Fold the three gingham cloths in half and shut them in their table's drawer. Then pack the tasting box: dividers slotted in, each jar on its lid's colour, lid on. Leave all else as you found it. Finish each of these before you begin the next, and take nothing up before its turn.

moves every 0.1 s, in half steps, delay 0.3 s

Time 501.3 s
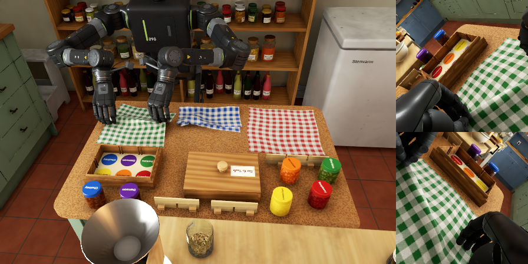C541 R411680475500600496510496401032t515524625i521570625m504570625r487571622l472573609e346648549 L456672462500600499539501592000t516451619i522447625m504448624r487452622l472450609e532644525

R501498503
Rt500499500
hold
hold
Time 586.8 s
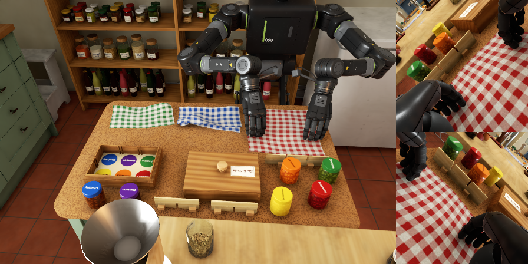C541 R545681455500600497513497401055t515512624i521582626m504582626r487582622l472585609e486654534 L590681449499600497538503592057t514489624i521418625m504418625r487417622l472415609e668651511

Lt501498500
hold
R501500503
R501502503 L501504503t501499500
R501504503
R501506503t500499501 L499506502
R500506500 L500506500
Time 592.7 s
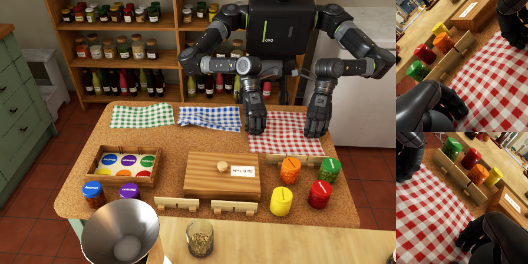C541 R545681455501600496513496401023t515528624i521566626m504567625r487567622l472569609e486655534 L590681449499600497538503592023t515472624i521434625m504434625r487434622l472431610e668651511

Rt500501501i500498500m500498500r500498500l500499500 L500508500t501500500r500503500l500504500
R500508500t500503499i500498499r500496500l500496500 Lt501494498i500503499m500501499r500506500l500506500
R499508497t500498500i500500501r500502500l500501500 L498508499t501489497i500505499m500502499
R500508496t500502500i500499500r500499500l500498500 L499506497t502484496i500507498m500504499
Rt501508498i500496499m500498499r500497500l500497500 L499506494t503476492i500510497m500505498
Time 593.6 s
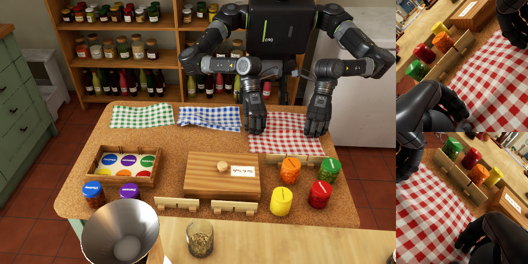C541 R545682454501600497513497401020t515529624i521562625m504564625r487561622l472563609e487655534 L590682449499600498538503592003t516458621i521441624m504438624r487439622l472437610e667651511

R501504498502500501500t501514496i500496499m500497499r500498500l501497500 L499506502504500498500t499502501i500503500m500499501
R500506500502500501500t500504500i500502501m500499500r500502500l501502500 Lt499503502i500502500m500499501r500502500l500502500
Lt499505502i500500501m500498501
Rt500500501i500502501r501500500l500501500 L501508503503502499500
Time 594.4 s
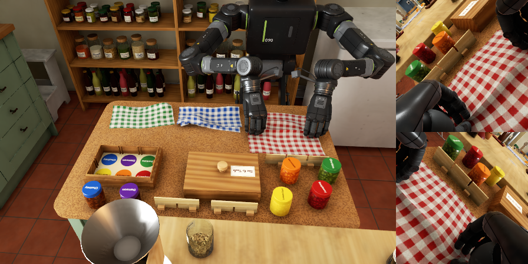C541 R545682454500600499513499401014t516532624i521562626m504562625r488562622l473564609e488654533 L590682448499600499538502592003t516460623i521442624m504441624r487444622l473442610e666651510

R500504500 Lt500497499i500501500m500501500r500505500l500505500
R500504500t501511496i499496499m500497499r500499500l500499500 Lt500493498i500504499m500502500
R501506503t500508497r500498500l500498500 L501506506t501491497i500505498l500503500
Rt500506498i500497499m500498500
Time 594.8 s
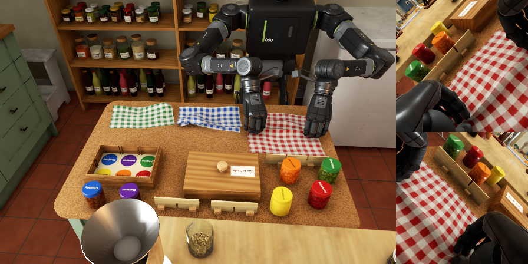C541 R545682454500600499513499401003t516538623i521554624m504558624r488555622l472557609e488654533 L590682448499600499539501592006t515462623i521442625m504441624r487440622l473438609e666651510

Rt500503499i500499500m500499500 Lt500496499
Rt500505499i500498500m500498500 L501508506t501493498i499506499m500504499
Lt501490496i499507498
R500506504t501509497i500495498m500497499r500499500l500499500 Lt502486494i499510497m500506498r500501500l500501500
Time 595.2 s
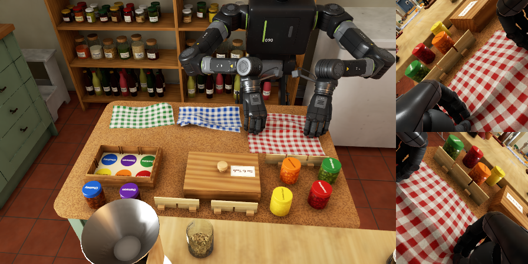C541 R545682454500600498513498401000t516541622i520554624m504557624r488553622l472555609e488654533 L590682448499600499539501592000t516457622i521443624m504441625r487446622l473443609e666651511

Rt501510496m500496499 Ll500502500
R500508504t501516493i500491496m501495498r500499500l500499500 Lt503481491i499514495m501505498
Rt503523488i499487494m501493497 L501508506t503478489i499515494r500501500
Rt503523488i499486494m501492497 L503508507i499516494m501505498
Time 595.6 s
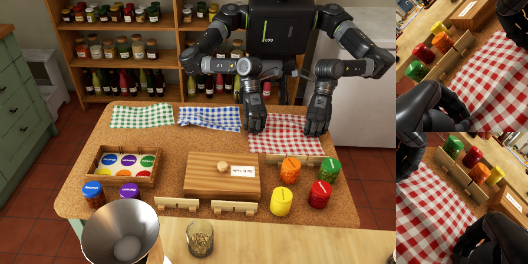C541 R545682454500600498513498401000t516541623i521553624m504557624r488552622l472554609e487654533 L590682449499600499539502592000t516456622i521443625m504445624r487446622l472444609e666651511

Lt503478489m500505498r500501500
R501508506t502518491 Ll500501500
R501508506r500499500l500499500 Lt503477489r500501500
Lt503477488i500517493
Rm500492497 Lm500506498r500501500l500501500
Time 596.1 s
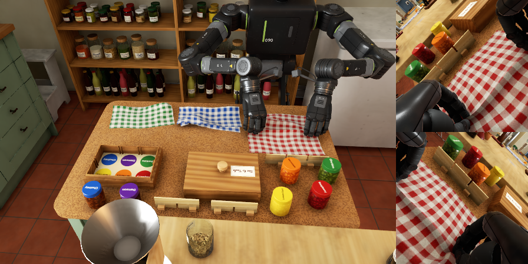C541 R545682454500600498513498401000t517549619i523552624m504556625r488552622l472553609e487654534 L590681449499600499539502592000t515455622i520442625m504445624r487447622l472445609e667651511

Li500518493
Rr500499500
Ri497486494 L501508506t503477488r500501500
hold
hold
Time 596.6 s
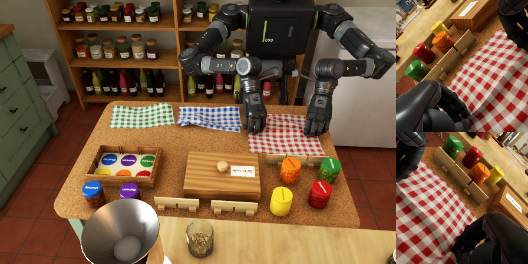C541 R545682454500600498513498401000t516549620i523553625m504556625r488551622l472552609e487655534 L590681449499600499538502592000t516455622i522443625m504447624r487449622l472447609e667651511

R500504504t502517492l500499500 L499506506m501505498l500501500
R501502506 L499504506
R500498504m501492496 L499500506
R500494504i496484493m501491496r500499500 L499498506t502476488
R501490503t502517491 L499494506
R501488503 L500492504
R501486503l500499500 L501490503
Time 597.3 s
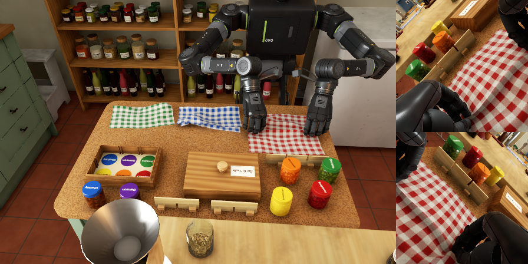C541 R545682455500600498513498401000t516550620i524554625m504556625r488550622l472552609e487654534 L590681449499600499538501592000t517455622i523443625m504447624r487449622l472448609e667651511

R501484503t505518490 L499490502i497518493
Ri501482493m500493497r500499500 L499492502
Lm500506497r500501500
Ri502482492m500493497 L502496501
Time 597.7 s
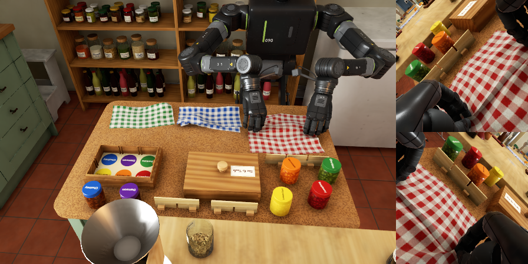C541 R545680455500600499513499401000t512549620i518554625m504554624r488549622l472551609e487654533 L590681449500600500539500592000t517454622i523443625m504447624r487449622l472448609e667650511

R502498501t506519491l501499500
Ri503481492
Ll500501500
R501494503t506518490m501492496r500499500 L501494503
R501490503i496489495 L501488503
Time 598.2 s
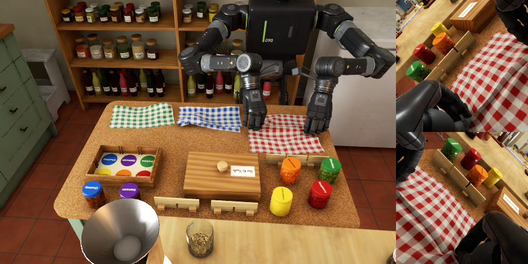C541 R545679455500600499513499401000t512549620i516555625m504553625r488548622l472550609e487653533 L590680449500600500539500592000t517455622i523444626m504447624r487450622l472448609e667650510

R499484502i495492496 L499480502
R500478500t503512493i495494497m501494497 L500474500
R500474500i496492496 L500472500497498501500
R502474501t505511494i499489495 L500470500
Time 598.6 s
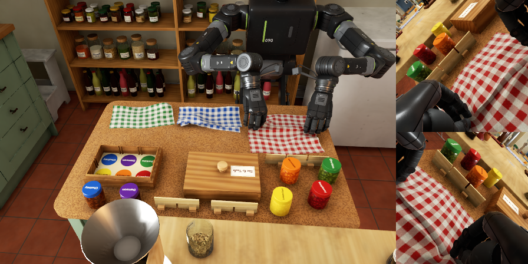C541 R545678455500600499513499401000t515556618i525544622m504551624r488548622l473550609e487653533 L590679449500600500539500592000t517455622i523444626m504447624r487450622l472449609e667650510

R500474500500498500500 L500470500
R500472500498498499500t504510495i498490495r500504500l500501500 L500470500
R498470499t502503499i498496498m500496499l500503500 L500470500497498501500
R501470498t500495502i499500500m500499500 L500470500
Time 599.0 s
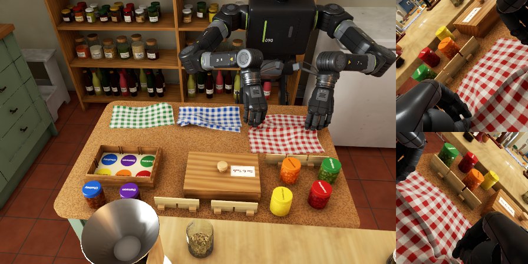C541 R545674455500600498513499401000t514556617i521546623m503551624r488547622l473550609e488651532 L590674449499600499538502593000t517455622i523444626m504447624r487450622l472449609e666647510

R499470497497498501500t500487504i502503502m500501501 L501468498496498502500
R500470496496498500500 L501470498
R499470497t499488504i501503502 L501470498497498501500
R500470496496500500500i501503501 L501470498497498501500
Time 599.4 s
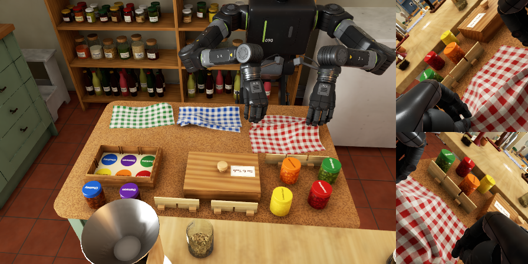C541 R545669454500600498514498401000t514556618i522547624m503551625r488551622l473552609e488649532 L590669448499600497537503593000t517455622i523444626m504447624r487450622l472449609e665645509

R500470496496500500500t498489503i501503501 L501470498494498501500
R500470496496498500500i501502501 L501470498
R499468497496498500500t497489503i502503501 L499470497494500501500
R499468497494500499500t497489503 L500468496494500501500
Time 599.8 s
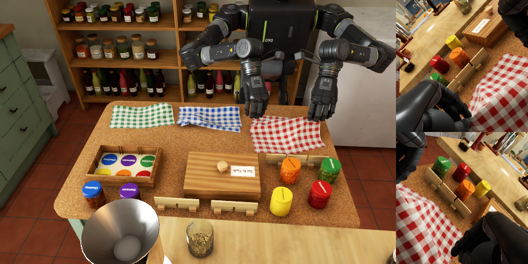C541 R545664453501600496515495401000t514553618i523548625m503550624r488551622l473552609e488646531 L590664448498600496536505593000t517455622i523444626m504447624r487450622l472449609e665643509

R499466494493500500500 L500468496493500503500
R499464494491500499500t496490503i502505502 L500464496493500503500
R499464494491500499500t496490503 L500464496492500505500
R499468497492500497500 L500466496491500504500e503484499
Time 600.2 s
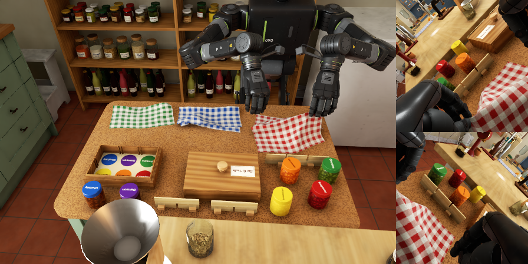C541 R544658452501600492515492401000t514552617i524547625m503549624r488551622l473552609e489644530 L590658447498600492536508593000t517455622i523444626m504447624r487450622l472449609e665640509

R499470494494500499500t495490502i503505501 L501472494
R499474494493500500500 L503476492493500503500
R499480490493500500500e500488500 L501480491493500503500
R499486490494500499500t495491503i502506502 L499486490493500503500
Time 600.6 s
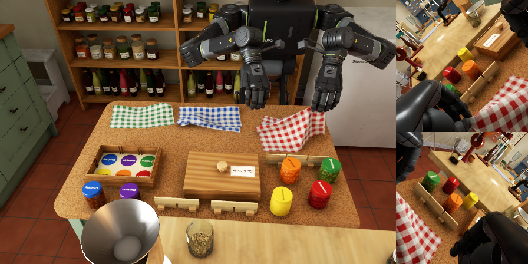C541 R544652450502599487515487402000t514552616i524547625m504549624r488551622l473552609e489642530 L589652445495599488536513593000t517455622i523444626m504447624r487450622l472449609e665638509

R497490486494500499500t495485504i502508502m500503502 L499488487494500501500
R497492486494500499500t495483504m500502502 L501492484494500501500
R498494480494500499500t495484504 L501492479494500501500
R498494477496500500500t495484504 L499494478493500503500
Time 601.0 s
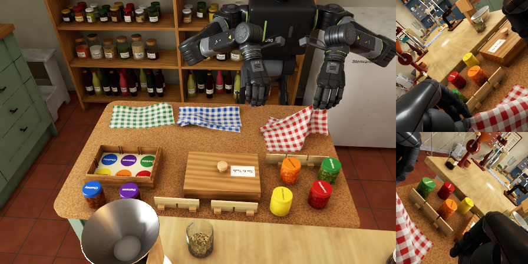C541 R544648448502598483515483403000t514550615i524546624m504548623r488551622l473552609e489640530 L589648443494598484535518592000t517455622i523444626m504447624r487450622l472449609e665636509

R497494475496500500500t495484504 L497494475
R495492474496500500500 L498496473496500502500
R496494472496500500500t495481504i503507502 L497494470496500502500
R496496469496500500500t495486503i502503501m500504502 L497496470
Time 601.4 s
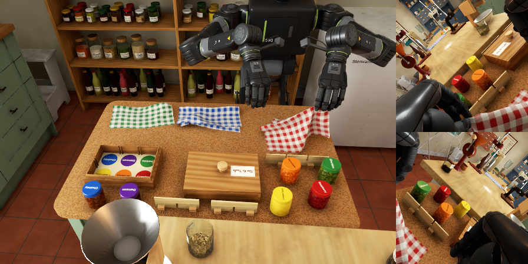C541 R543648444503598480515479403000t514547615i524547624m504546623r488551622l473552609e490640529 L589647439493598480535521591000t517455622i523444626m504447624r487450622l472449609e664636508

R498496473t500503499i500498499m500498499 L498496473497500501500
R498496477t503519495i498492496m500495497 L499496478497500501500
R499496487497500501500t505526492i496488495m501493496 L499496487
Rt504519494
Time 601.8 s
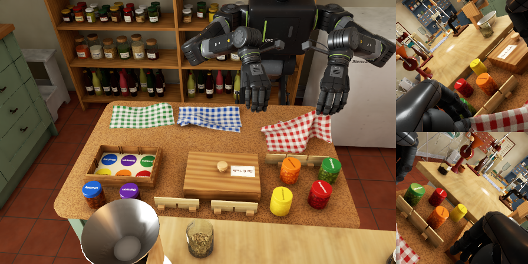C541 R542647438504597477515477404004t510531619i525550626m504550625r488551622l473552609e492640528 L589647433491597478535523591000t517455622i523444626m504447624r487450622l472449609e661636508

Rt503510497i499498499m501495498
Rt502502500i500503501m500496498 L501498503
Rt501494502i500507502m500498499
Rt500490503i501509503m500500499
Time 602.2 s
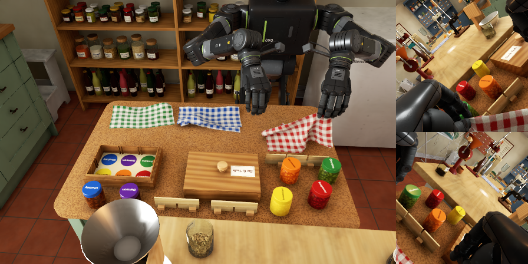C541 R542647435503597476515476404000t512543617i523541622m504549625r488551622l473552609e494639527 L588647430491597478535524591000t517455622i523444626m504447624r487450622l472449609e659636507

Ri501507503m501500500
Rm500500501
Rt502504500i500501500m500499500
Rt503516495i498491496m500495497
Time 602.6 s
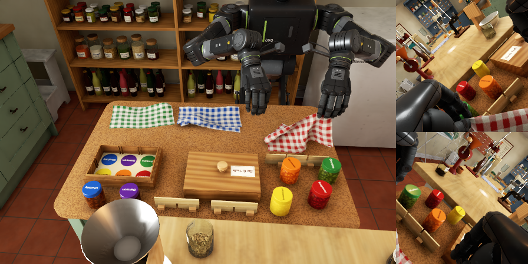C541 R542647435503597476515476404000t511539619i522544623m504549625r488551622l473552609e494639527 L588647430491597477535524590000t517455622i523444626m504447624r487450622l472449609e659636507

Rt505525491i497486494m500493496
R501498503499500497500t500498504i500511503m500507501r500506500l500506500
R502502508503500492500t501495504i502511503m500507501
R501508513504500486500t502491503i504513503m500510501r500507499l500507500
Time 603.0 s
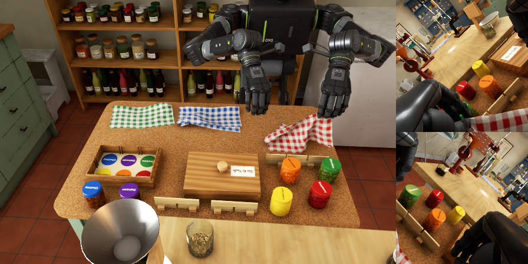C541 R542647435503597476515476404000t513539620i523546624m504548624r488551622l473552609e494639527 L588647430491597477535524591000t517455622i523444626m504447624r487450622l472449609e659636507

R504512517506500480500i502505500m500507501r500505500l500506500
R504518519506500475500t501496500i501506500m500505500l500504500
R504518519505500473500t501495501i501511501m500506500r500506500l500506500
R506520518504500474500t501497501i500509500m500503500r500503500l500503500
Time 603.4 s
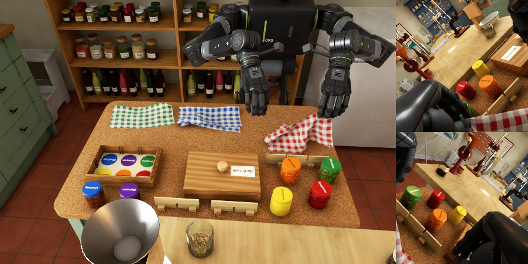C541 R542647435506597477514476404000t513538623i521552626m504554625r488556622l473558609e493640528 L588647430491597477535524591000t517455622i523444626m504447624r487450622l472449609e659636507

R507518516504500474500t501493501i500513500m500507500r500507500l500507500
R508522514505500477500t501498501i500505499m500502500r500502500l500502500
R509522513505500477500t501494501i500508499m500506500r500506500l500506500
R509522508504498479500t501499500i499502498m500502500r500502500l500502500
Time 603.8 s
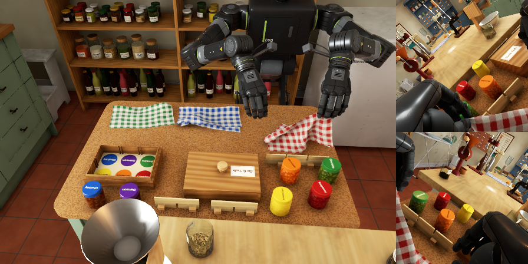C541 R544651439524595480510477403016t514531624i522560628m504562625r488563622l473565609e490646530 L588647430491597477535524591000t517455622i523444626m504447624r487450622l472449609e659636507

R507520504502498478500t500494500i499507499m500507500r500507500l500507500
R508522503502500478500t500499500i500502500m500502500r500501500l500502500
R509524501501500479500t500494500i500507500m500506500r500506500l500506500
R510524499501500479500t500497500i500503500m500503500r500503500l500503500e499524509
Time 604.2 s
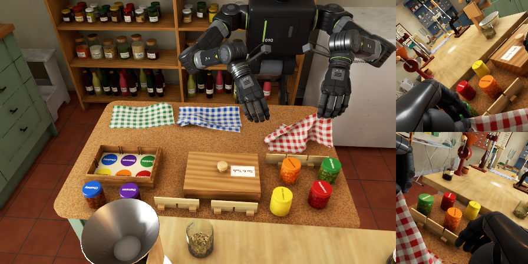C541 R546655441538591483507479402027t515526625i521567626m504568625r488569622l473570609e488652533 L588647430491597477535524591000t517455622i523444626m504447624r487450622l472449609e659636507

R513524499502500482500t500493500i500506500m500506500r500506500l500506500
R513524499502500482500t500497500i500502500m500502500r500502500l500502500
R517526499501498484500t500495500i500504500m500504500r500504500l500504500
R515524498501498484500
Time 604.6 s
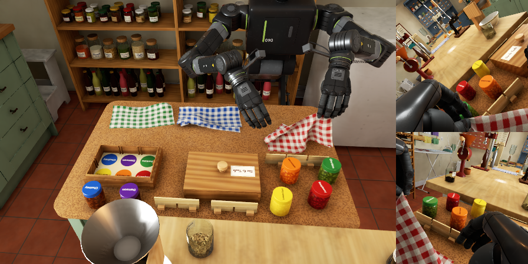C541 R548660441550585485505479402038t515521624i521573626m504573625r488574622l472576609e487658535 L588647430491597477535524591000t517455622i523444626m504447624r487450622l472449609e659636507

R513520499499498487500t500497500i500503500m500503500r500503500l500503500
R510512499498500492500
hold
hold
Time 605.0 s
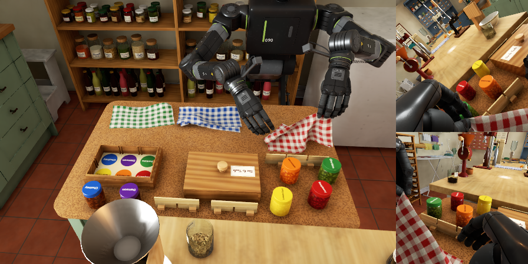C541 R551665440559579486503480402047t515516624i521577626m504578625r488578622l472580609e488662536 L588647430491597477535524591000t517455622i523444626m504447624r487450622l472449609e659636507

R501498503
hold
hold
hold
R503500502
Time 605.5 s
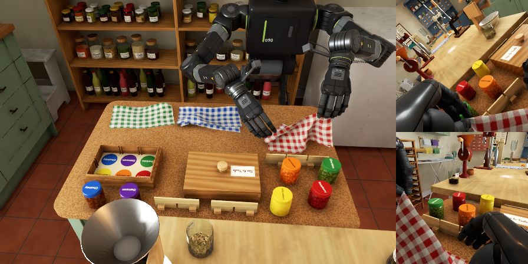C541 R552667440562577485503479402050t514515624i521579626m504579626r488579622l472582609e489664537 L588647430491597477535524590000t517455622i523444626m504447624r487450622l472449609e659636507

R507504500
R512508500
R515512498t501501500i500499500m500499500r500499500l500499500
R517514499
R517514499
R515514498500500500500
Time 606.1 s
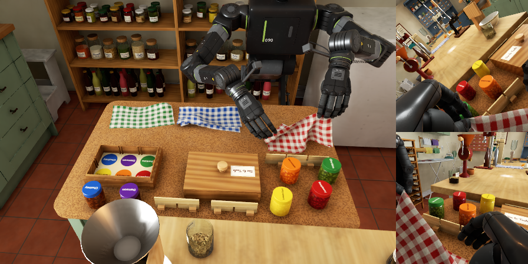C541 R553668439562577485503479402050t514515624i521579626m504579626r488579622l472582609e489665536 L588647430491597477535524591000t517455622i523444626m504447624r487450622l472449609e659636507

R515514498i500499500m500499500l500499500
R517514499
R517514499
R514510500
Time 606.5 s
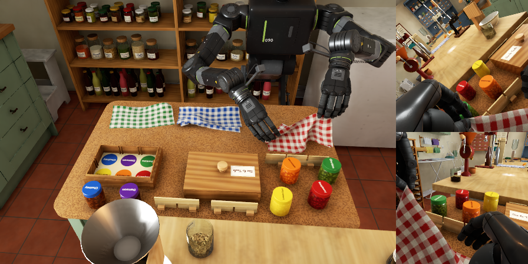C541 R556671439562577485503479402048t515516624i521578626m504578626r488579622l472581609e491666536 L588647430491597477535524591000t517455622i523444626m504447624r487450622l472449609e659636507

R510508499
hold
hold
hold
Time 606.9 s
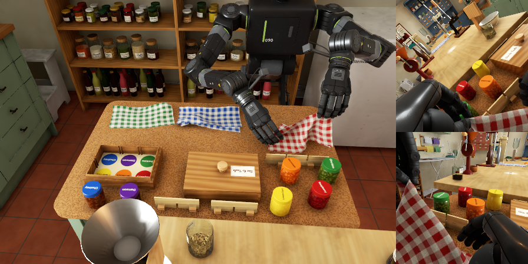C541 R559674438562577486503479402047t515516624i521577626m504578625r488579622l472580609e493668535 L588647430491597477535524591000t517455622i523444626m504447624r487450622l472449609e659636507

Rt500503500i500498500m500498500r500497500l500498500
Rt500504500r500493500l500494500
Rt500511498i500494499m500497499r500493500l500494500
Rt500502500i500498500m500499500r500498500l500498500
Rt499500500i500498500m500497500
